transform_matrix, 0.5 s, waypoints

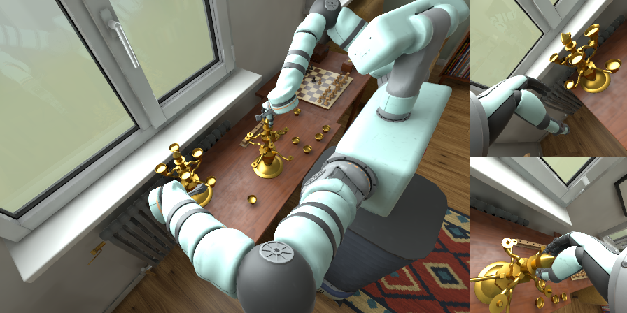R 399 11 298, 0 -1 -100, 80 -60 0, 25, tips 12 20 104, 20 59 105, 5 58 104. L 414 475 314, 0 -1 -100, -100 0 0, 70, tips 12 2 105, 20 -80 105, 5 -80 105. Base. Camera 37 536 909, 46 -41 -79, -76 -64 -11
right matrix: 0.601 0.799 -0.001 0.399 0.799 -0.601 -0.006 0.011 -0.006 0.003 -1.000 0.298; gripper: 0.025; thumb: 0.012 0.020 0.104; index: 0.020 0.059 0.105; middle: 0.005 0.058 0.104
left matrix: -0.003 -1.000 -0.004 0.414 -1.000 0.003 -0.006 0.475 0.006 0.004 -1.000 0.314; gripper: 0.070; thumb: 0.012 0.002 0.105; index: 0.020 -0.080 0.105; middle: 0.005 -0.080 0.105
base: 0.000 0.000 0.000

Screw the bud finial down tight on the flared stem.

right matrix: 0.999 0.051 0.001 0.400 0.051 -0.999 -0.005 0.012 0.001 0.005 -1.000 0.299; gripper: 0.010; thumb: 0.015 0.033 0.101; index: 0.019 0.052 0.104; middle: 0.005 0.054 0.103
left matrix: -0.004 -1.000 -0.005 0.414 -1.000 0.004 -0.006 0.475 0.006 0.005 -1.000 0.314; gripper: 0.071; thumb: 0.013 0.003 0.105; index: 0.020 -0.081 0.105; middle: 0.005 -0.081 0.105
